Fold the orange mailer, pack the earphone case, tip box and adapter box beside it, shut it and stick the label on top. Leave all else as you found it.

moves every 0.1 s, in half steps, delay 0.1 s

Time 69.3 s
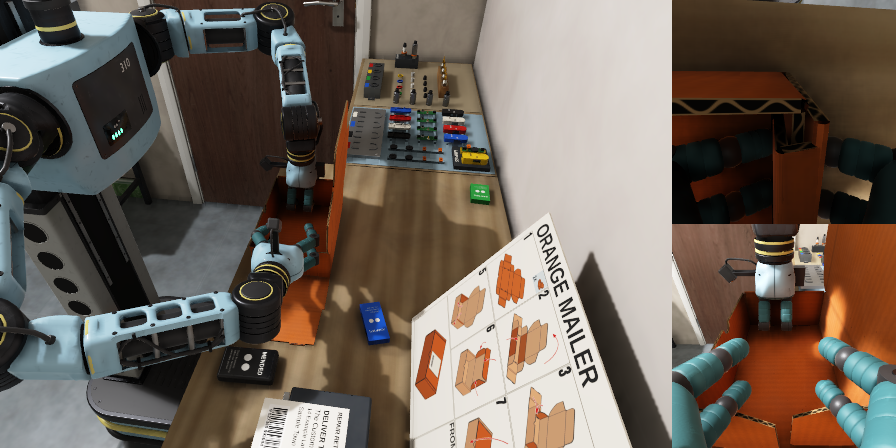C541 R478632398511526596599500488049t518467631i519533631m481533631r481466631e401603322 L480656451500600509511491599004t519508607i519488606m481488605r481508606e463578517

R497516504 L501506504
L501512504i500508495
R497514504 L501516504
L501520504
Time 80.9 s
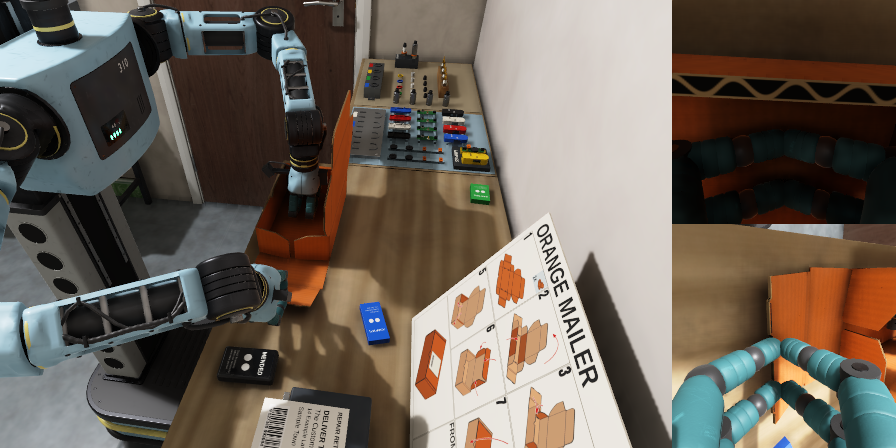C541 R472640373510581558513441580000t519489631i519505630m481505631r481489631e395592317 L482657445497600501512500599000t519505606i519495606m481496605r481505605e463580515

R516460593485500505500i500500501
R518476612483500505500t500499500
R520496616481500504500t500502499i500495498m500494497r500505498
R519512608481500504500t500511495i500478487m500476486r500519489
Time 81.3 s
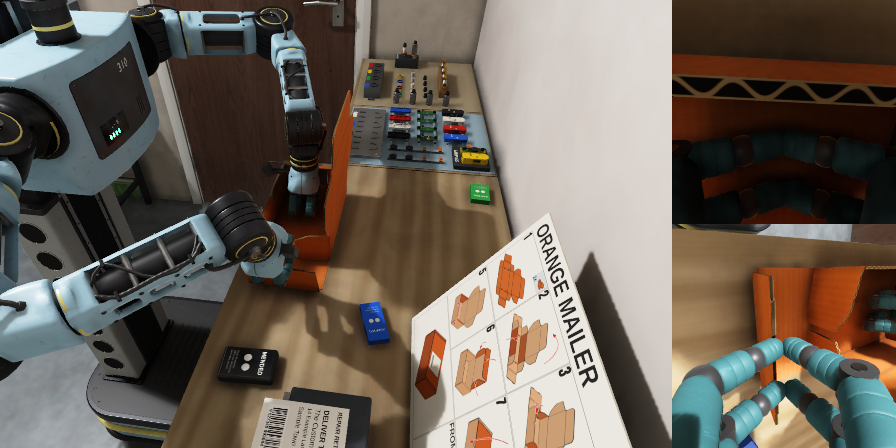C541 R475633388509586550515449585000t519493629i519506631m481507632r481495630e406595321 L482657445497600500512500599000t519505606i519495606m481496605r481505605e463580515

R515526589t500520488i500465473m500463472r500531476
R513532570t500524485i500462468m500459466r500536470
R507522544t500523485
R502504521r500535471
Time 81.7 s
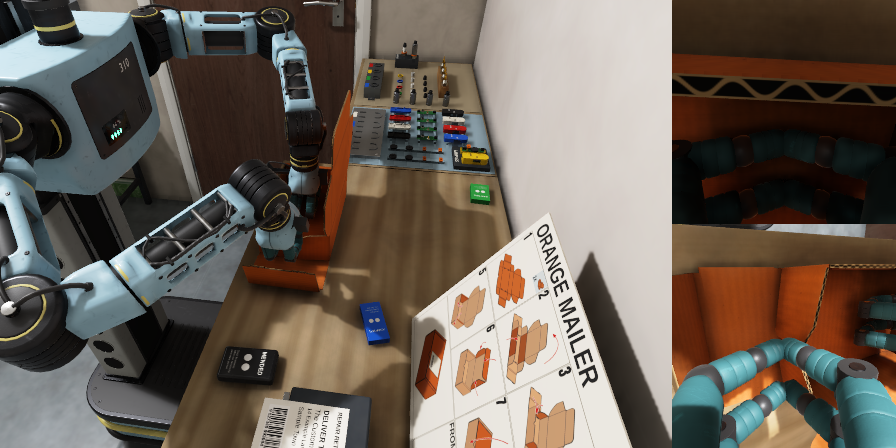C541 R477638401507589545515454588000t519495628i519504630m481505631r481496629e415599327 L482657445497600500512500599000t519505606i519495606m481496605r481505605e463580515

R497464493504500499500i500463468
R494432468506500499500
R482432437506500499500e458460463
R470454414t500522486i500463469m500461467r500534471e436458455
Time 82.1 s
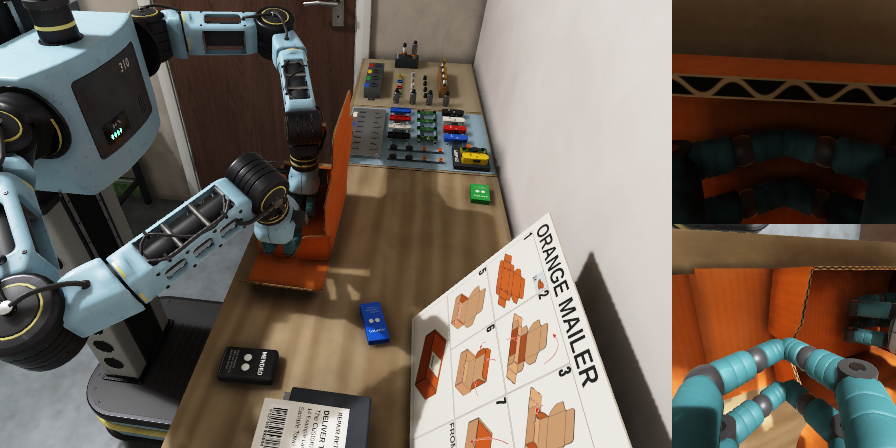C541 R476630397508588547515452586000t519495628i519504630m481505631r481496629e413596325 L482657445497600500512500599000t519505606i519495606m481496605r481505605e463580515

R467488412500498500500t500514491i500473479m500471478r500525481
R469512422498498502500t500498499i500496495m500494494r500503496
R472526435496498501500t500487503i500514501m500513500r500486502
R476530444493500503500t500486503i500517502m500515501r500484502
